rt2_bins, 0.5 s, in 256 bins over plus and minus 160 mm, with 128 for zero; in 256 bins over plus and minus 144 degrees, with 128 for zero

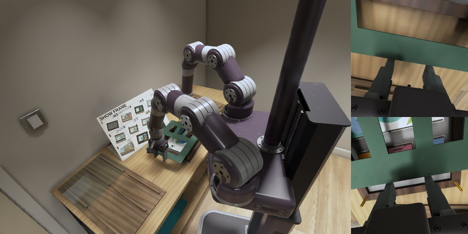R 350 -407 83, 1 -1 -100, 97 -25 1, 50. L 433 -91 82, 1 3 -100, -97 25 0, 50. Base. Camera 89 534 870, 28 -75 -60, -96 -28 -9

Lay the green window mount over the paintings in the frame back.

0 111 75 125 128 128 128 119 109 76 125 128 128 128 120 128 128 128
